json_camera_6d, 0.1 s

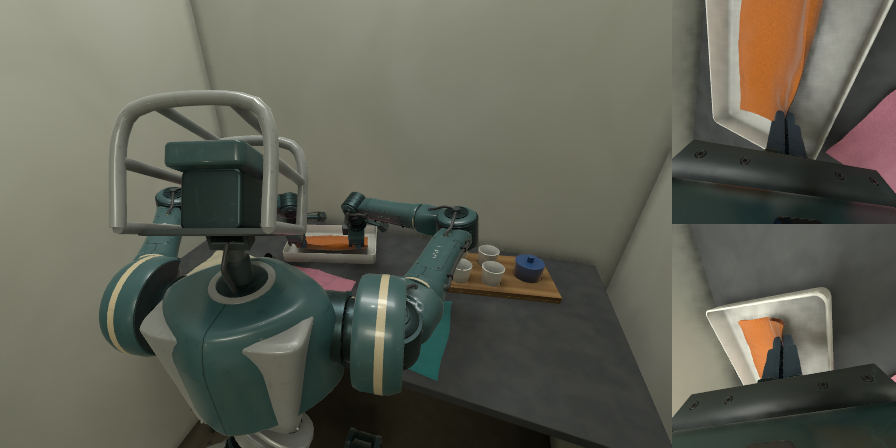R 76 69 1078, 11 58 80, -8 81 -58, 2. L -112 68 1105, 11 58 80, -10 81 -58, 2. Base. Camera 635, -6 -87 -49
{"right": {"position": [0.076, 0.069, 1.078], "rotation": [0.991, 0.003, -0.136, -0.082, 0.812, -0.578], "gripper": 0.002}, "left": {"position": [-0.112, 0.068, 1.105], "rotation": [0.988, 0.018, -0.150, -0.102, 0.811, -0.575], "gripper": 0.002}, "base": [0.000, 0.000, 0.000]}

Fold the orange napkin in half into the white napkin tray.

{"right": {"position": [0.075, 0.084, 1.076], "rotation": [0.991, 0.002, -0.136, -0.081, 0.812, -0.579], "gripper": 0.000}, "left": {"position": [-0.112, 0.081, 1.103], "rotation": [0.988, 0.017, -0.151, -0.102, 0.812, -0.575], "gripper": 0.000}, "base": [0.000, 0.000, 0.000]}
